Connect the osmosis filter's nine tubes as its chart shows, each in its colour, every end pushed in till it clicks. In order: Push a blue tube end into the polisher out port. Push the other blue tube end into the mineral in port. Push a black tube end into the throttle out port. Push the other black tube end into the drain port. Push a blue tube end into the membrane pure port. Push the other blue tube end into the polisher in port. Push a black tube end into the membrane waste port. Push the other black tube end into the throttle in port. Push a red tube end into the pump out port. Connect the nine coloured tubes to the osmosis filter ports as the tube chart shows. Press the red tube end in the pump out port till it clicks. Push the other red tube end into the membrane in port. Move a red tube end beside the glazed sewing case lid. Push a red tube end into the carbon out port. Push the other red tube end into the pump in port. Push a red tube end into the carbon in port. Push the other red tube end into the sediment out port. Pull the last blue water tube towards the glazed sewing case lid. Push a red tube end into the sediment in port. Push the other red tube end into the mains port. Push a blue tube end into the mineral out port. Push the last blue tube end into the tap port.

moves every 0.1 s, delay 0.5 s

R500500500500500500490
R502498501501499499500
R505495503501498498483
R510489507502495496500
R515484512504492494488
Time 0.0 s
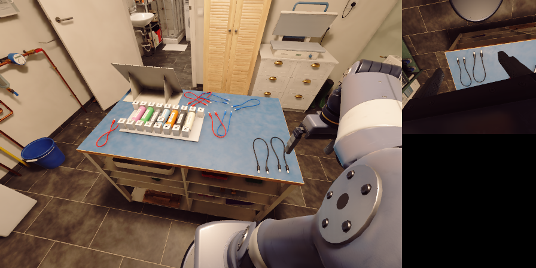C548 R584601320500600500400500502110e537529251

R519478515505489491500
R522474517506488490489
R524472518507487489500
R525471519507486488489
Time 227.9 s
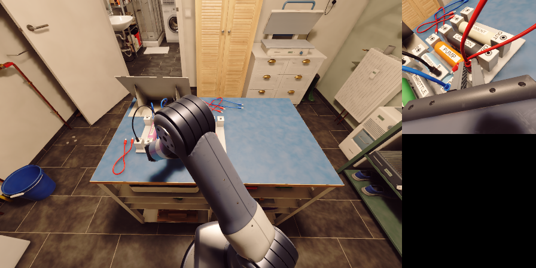C548 R490653377553550569580499439012e496555303

R501499500
hold
hold
R501496499
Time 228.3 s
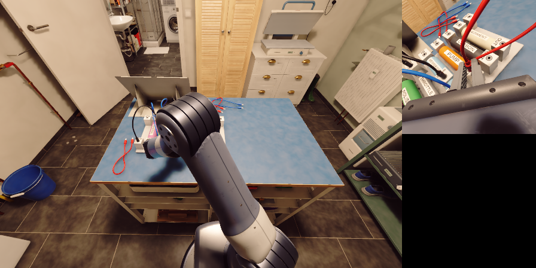C548 R490648377553550569580500440012e498553301

R501492499
R501486499
R501478499
R501471499
R501466499
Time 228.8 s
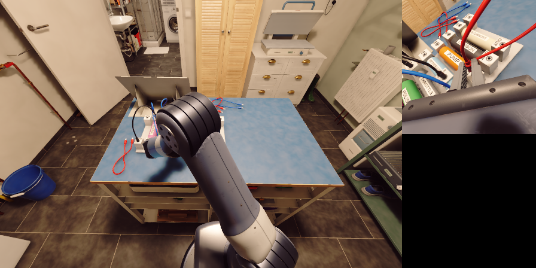C548 R490648377553550569580499440012e498552301

R501462499
R501461498
R502459498
R501458497
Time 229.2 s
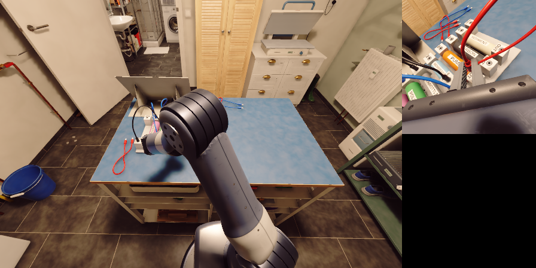C548 R490641377552550569580500440012e501549299

R501456496
R501454495
R502453492
R501453489500501500500
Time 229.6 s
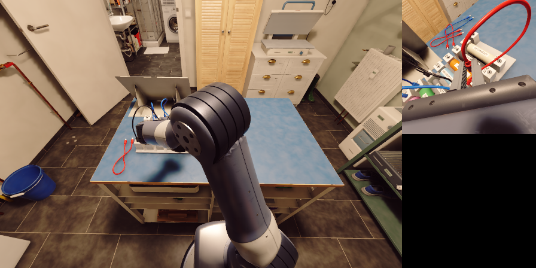C548 R490625377552550569580500440012e507543292

R500459480
R500467472
R501478467500500500500
R501488467
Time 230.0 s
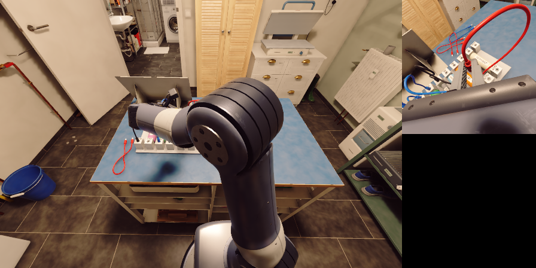C548 R490605375552550569580500440012e514537285

R501495474500501501500
R501498482
R501499491
hold
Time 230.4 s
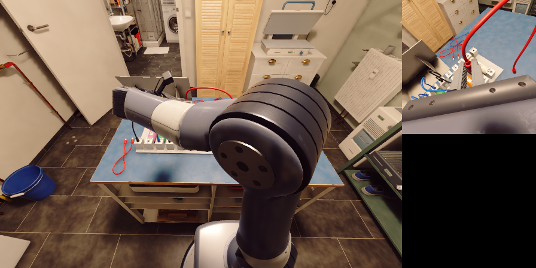C548 R489589366553550569580500439012e521533277

R502500500
hold
hold
hold
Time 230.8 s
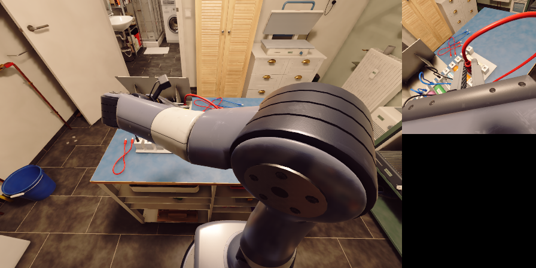C548 R489587356553550569579500439012e525531271

hold
hold
hold
hold
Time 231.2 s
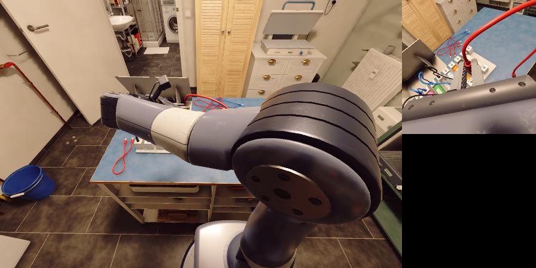C548 R489587355553550568579500439012e525531270

hold
hold
hold
hold
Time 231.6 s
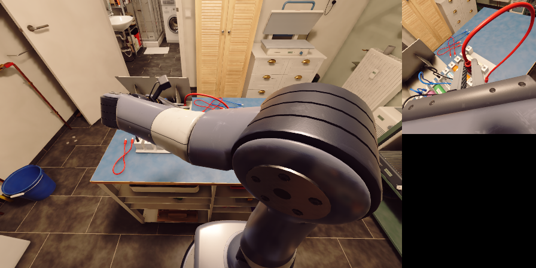C548 R489587356553550569579500439012e525531270

hold
hold
hold
hold
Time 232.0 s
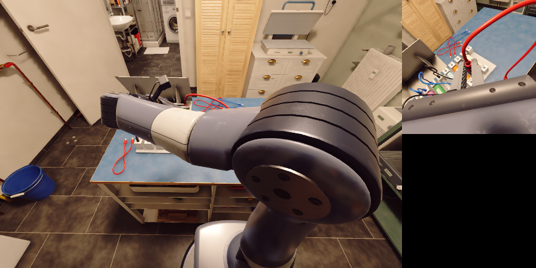C548 R489587356553550569579500439012e525531270

hold
hold
hold
hold
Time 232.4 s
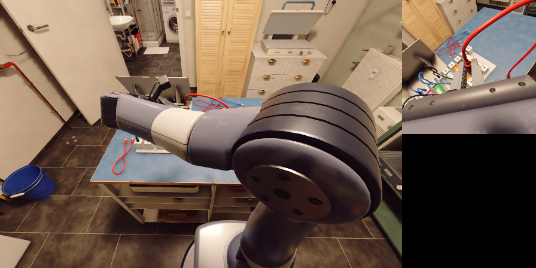C548 R489587356553550569579500439012e525531270

hold
hold
hold
hold
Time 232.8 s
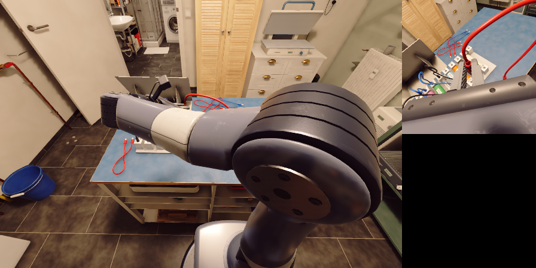C548 R489587356553550569579500439012e525531270

hold
hold
hold
hold
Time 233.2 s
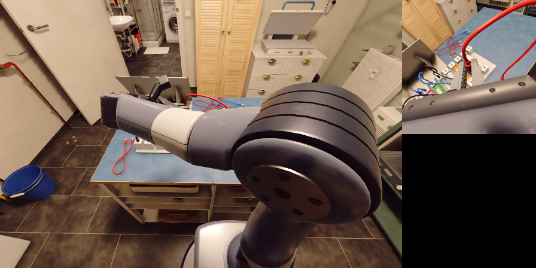C548 R489587356553550569579500439012e525531270

hold
hold
hold
hold
